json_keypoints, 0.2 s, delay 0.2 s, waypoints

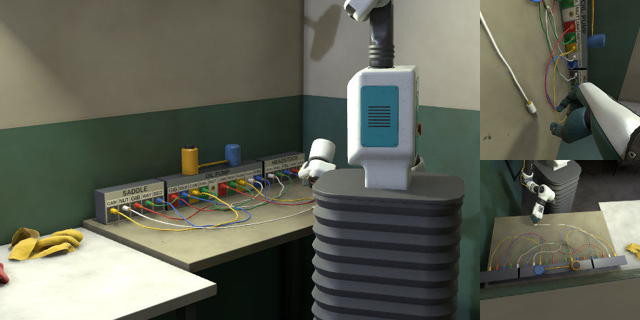R 236 -420 897, -30 -61 -74, 90 -44 0, 12, tips 15 27 124, 15 66 125, 7 44 74, -10 40 66, -21 39 60. Base. Camera -166 1759 1442, 29 -94 -20, -96 -30 -1
{"arm": {"points": [272.2, -347.2, 985.7, 221.8, -412.9, 897.3, 250.7, -427.2, 897.4], "thumb": [14.8, 27.4, 124.4], "index": [15.2, 65.8, 125.5], "middle": [6.6, 43.6, 73.8], "ring": [-9.9, 40.0, 66.2], "little": [-21.1, 38.8, 59.8]}, "base": [0.0, 0.0, 0.000]}

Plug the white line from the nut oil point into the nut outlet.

{"arm": {"points": [258.2, -354.6, 969.5, 202.5, -416.3, 881.5, 230.2, -433.0, 881.6], "thumb": [14.8, 27.6, 124.4], "index": [15.4, 65.8, 125.3], "middle": [6.6, 43.6, 73.9], "ring": [-10.0, 39.9, 66.6], "little": [-20.8, 38.7, 59.8]}, "base": [-0.2, -0.5, 0.000]}
